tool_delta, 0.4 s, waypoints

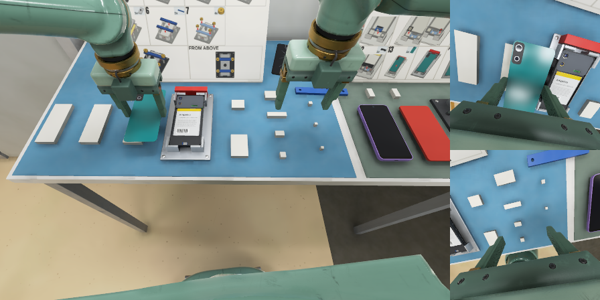R 159 322 303, 0 100 -1, 100 0 0, 86. L -183 371 323, -1 100 0, 100 1 1, 71. Base. Camera 1256, 0 86 51, 100 0 0

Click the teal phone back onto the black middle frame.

R500500500500500500500 L500584507499500501496 B500500500
